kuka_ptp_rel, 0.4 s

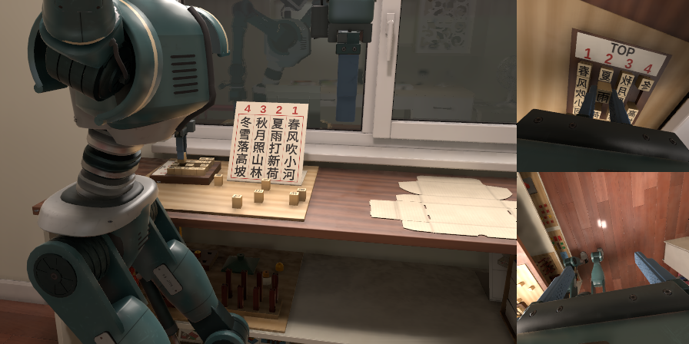R joints -26 134 39 109 -52 82 -139, 401 -262 391, 0 0 -100, 0 -100 0, 110. L joints 48 134 -132 100 -35 23 98, -107 593 86, 0 -1 -100, -4 100 -1, 23. Torso joints 382. Base. Camera 395 -862 478, -16 94 -28, 99 17 0

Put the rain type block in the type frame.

R: PTP_REL {A1 0.05, A2 -0.03, A3 -0.01, A4 0.05, A5 0.00, A6 0.01, A7 0.02}
L: PTP_REL {A1 0.22, A2 -0.30, A3 -0.36, A4 0.38, A5 -0.26, A6 -1.19, A7 -0.09}
L: GRIP(0.0)
